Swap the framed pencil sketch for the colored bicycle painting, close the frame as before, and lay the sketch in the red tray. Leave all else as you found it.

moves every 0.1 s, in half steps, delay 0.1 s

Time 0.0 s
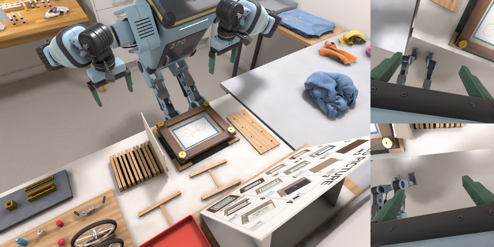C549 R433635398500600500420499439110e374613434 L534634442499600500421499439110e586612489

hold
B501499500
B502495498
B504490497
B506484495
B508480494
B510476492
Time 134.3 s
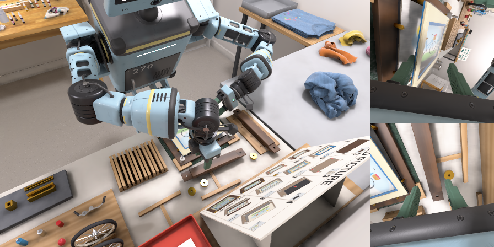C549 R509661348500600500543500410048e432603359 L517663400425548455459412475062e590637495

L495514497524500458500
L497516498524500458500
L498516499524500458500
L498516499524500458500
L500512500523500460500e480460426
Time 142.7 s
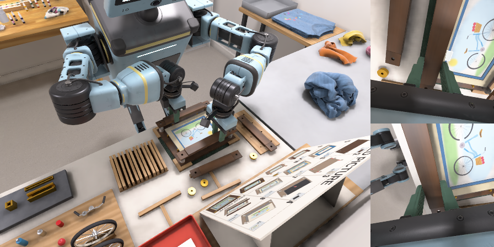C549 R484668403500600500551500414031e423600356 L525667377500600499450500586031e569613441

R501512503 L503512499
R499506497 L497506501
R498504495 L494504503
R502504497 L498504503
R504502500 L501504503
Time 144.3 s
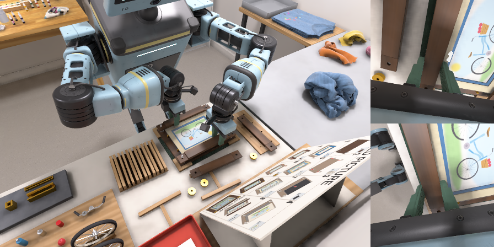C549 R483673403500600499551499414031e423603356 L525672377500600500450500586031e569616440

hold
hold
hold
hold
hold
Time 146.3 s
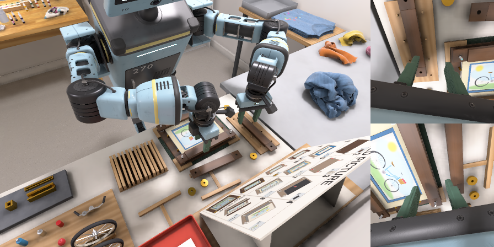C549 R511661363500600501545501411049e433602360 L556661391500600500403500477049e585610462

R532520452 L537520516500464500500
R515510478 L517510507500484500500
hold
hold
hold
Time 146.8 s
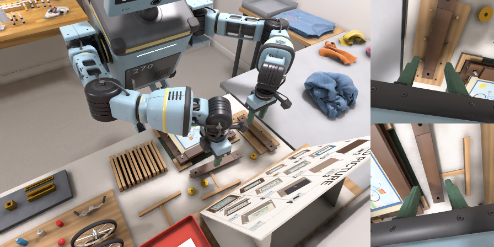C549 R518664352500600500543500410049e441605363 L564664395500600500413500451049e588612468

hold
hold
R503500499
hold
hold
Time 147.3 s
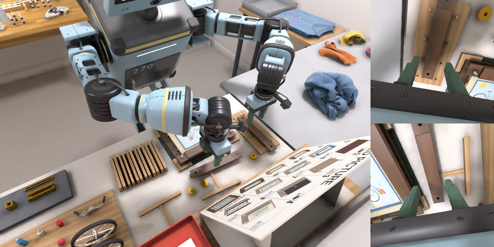C549 R518664352500600500543500410049e441605363 L563663395500600500413500451049e588612468

hold
R498542499 L498540496500502500500
R498580496 L496576495500504500500
R500570496 L498568496e497524494
R501536498 L499536497
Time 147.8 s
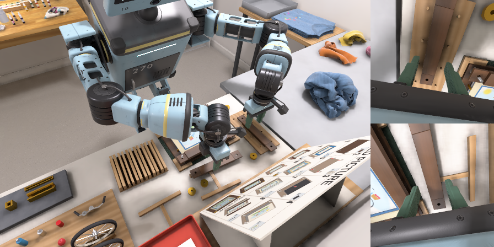C549 R518673352500600500543500410049e441610363 L563672394500600500412500452049e587616467

R500514500500500500500 L498514499498500499500
R499508502 L499508502
hold
hold
R500500500500500500475 L500500500500500500475
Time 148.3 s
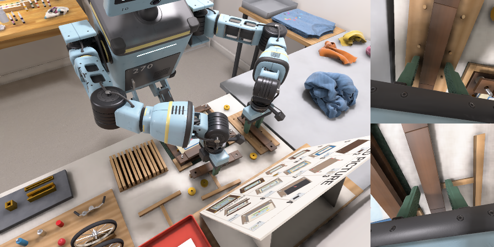C549 R518678352500600500543500410049e442613363 L563677394500600500412500453049e587617467

hold
hold
hold
hold
hold
R500474500499500502490 L500474500
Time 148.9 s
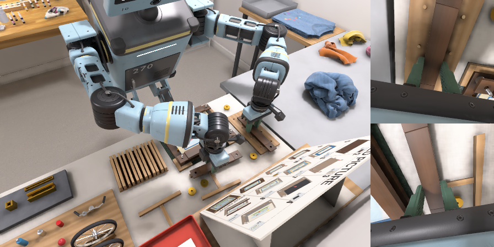C549 R518678352500600500543500410031e442613363 L563677394500600500412500453031e587617467

R496448502500504500500 L497450501500500500490
R476436518500522500500e468458487 L488442505
R452440535500542500500e446450478 L476450510
R447462541500552500500 L464460514
R450486540502556501500 L456470517
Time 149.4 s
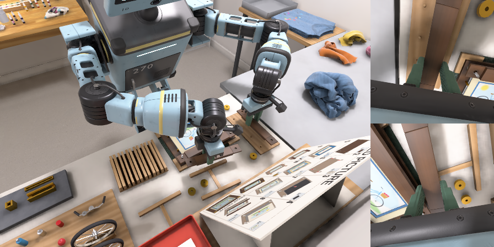C549 R511665357501600499523499403031e432603359 L559665396500600500412500453031e587612467

R451498539502558501500 L451484518
R449500538502558501500 L447496521
R448500539502556501500e455484490 L444500521e496496491
R450500540502556501500e458482492 L444500521e496492491
R450500540502556501500e456488493 L447500521
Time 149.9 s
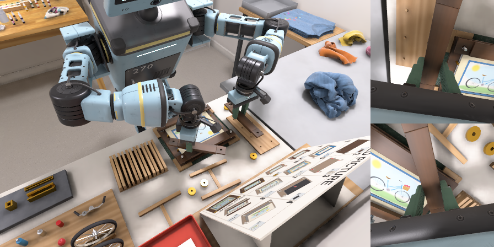C549 R498664366500600500474500403031e421600356 L546662400500600500412500453031e587611466

R448500539502556501500e459488495 L447500521
R449502538502556501500 L446502522
R451502539500556500500 L446500522
R450502540500556500500 L445500520500498500500
R453502538502552501500 L451502518
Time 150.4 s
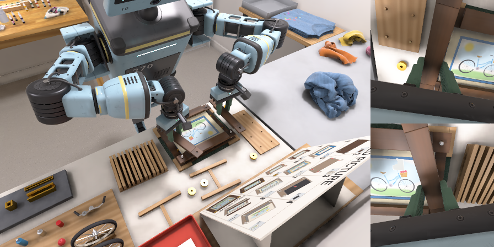C549 R482664378501600500425500434031e408597354 L530662407500600500412500452031e584610460

R474508522502532501500 L473508512500498500500
R495514504499508502500 L494514503499496502500
R505514498499496502500 L505514498501496503500
R505508498 L505510498
L503504499500498500500
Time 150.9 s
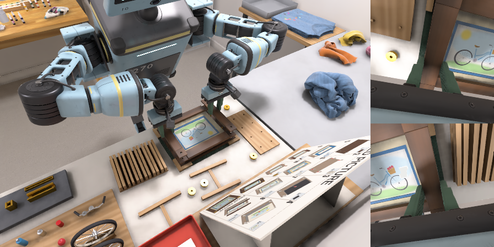C549 R478667382500600500414500448031e406598354 L525665409500600500413500450031e583612459

R500500500
hold
hold
R497500501500502500500 L497498501500504500500
R496500502500504500500 L496500500500506500500
R500504500 L498504499500502500500
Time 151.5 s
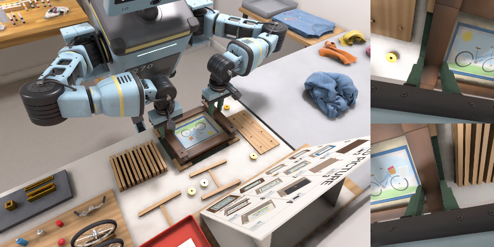C549 R478667382500600500414500449031e406598354 L525665409500600500413500451031e583612459

R504508498500498500500 L503510499500498500500
R503510499 L504510500
R502510501e504500500 L503510499500498500500
R498514499 L500514500
R498516499 L502516501
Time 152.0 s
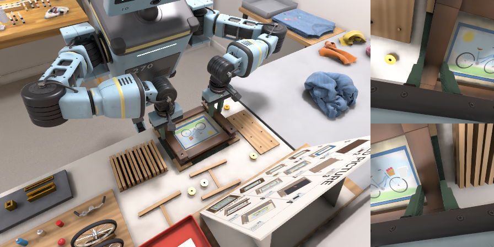C549 R478669382500600500414500449031e407599354 L526667408500600500413500450031e583613459

R498514499 L502514501
R500510500 L502510501
R503508499 L498508499
R504506500 L498504496
R499506502 L498504499
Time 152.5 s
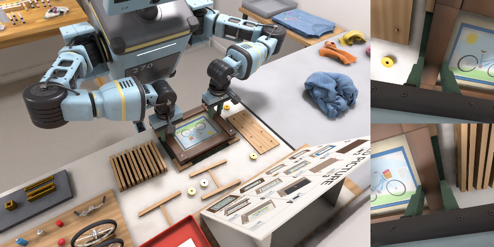C549 R478672382501600499414500449031e407600354 L526671408500600500413500450031e583615459

R496502502 L500504504
R498502503 L500504504
R502504504 L497502501
R501504498 L501502498
R500504496 L504504498
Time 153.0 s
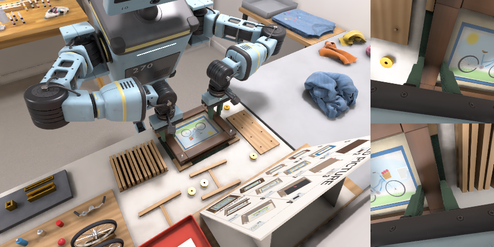C549 R478673382500600499414500449031e408601354 L525672409500600500413500450031e583615459

R499504497
R500506500 L500504500
hold
hold
R500506500502500501515 L500506500500500500515
hold
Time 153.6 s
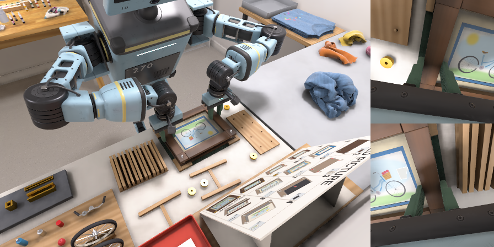C549 R478673382501600499414500448031e408601354 L526672408500600500413500450031e583615459

hold
hold
R500490500 L500488500
R500474500 L500472500
R504458489500484500500 L502460501500498500500
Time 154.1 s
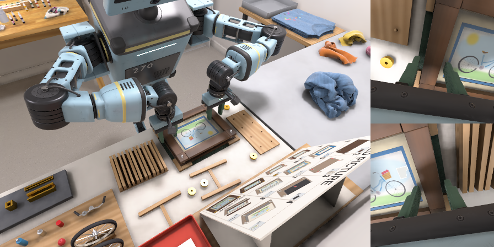C549 R478672382500600500414500448046e408601354 L526671408500600500413500450046e583615459

R514448467500456500500e495474504 L504452505500494500500e502470504
R525456440500438500492e502482504 L514460515500492500492e511470520
R532480419500432500500e512506500 L528480532500492500500
R536496408500430500500e517516498 L536494539500492500500
R538502404500430500500e528516500 L539500541500490500500
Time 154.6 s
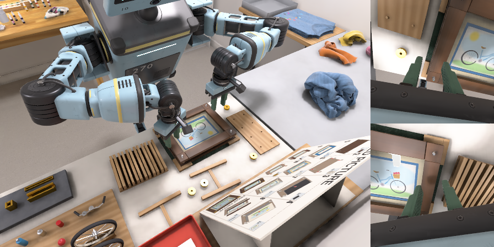C549 R485663367500600500448500415038e408598354 L530662413500600500417500445038e586609464

R539502403500430500500e537516500 L538500542500490500500
R539500403498430499500e539516504 L538500542500492500500
R539500403498432499500e549512507 L535506540500492500500
R539502403498432499500 L532518537501490498500
R533522418498430499500 L525532525503490499500
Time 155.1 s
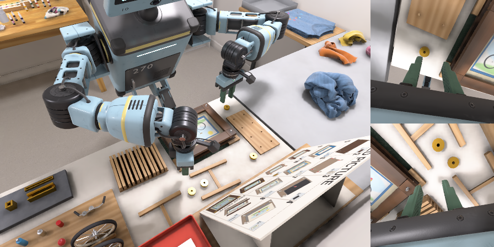C549 R497663338499600501518501402038e422603356 L541663426501600500422500437038e592611483

R523558444498430499500 L512546511502492501500
R513562468497446498500 L502542504500494500500
R505532487497474498500 L499520502
hold
hold
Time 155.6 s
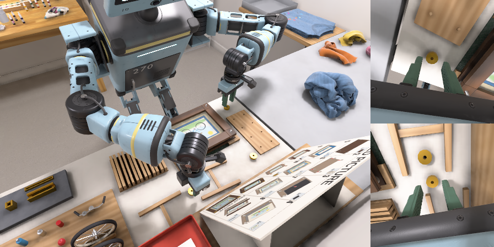C549 R501672330500600500553500415038e428610357 L542671427500600500425500433038e593615485

hold
R498522499 L500520500
R498538499 L500538500
R500538500e503510502 L499538502
R502526501e503502502 L500526500
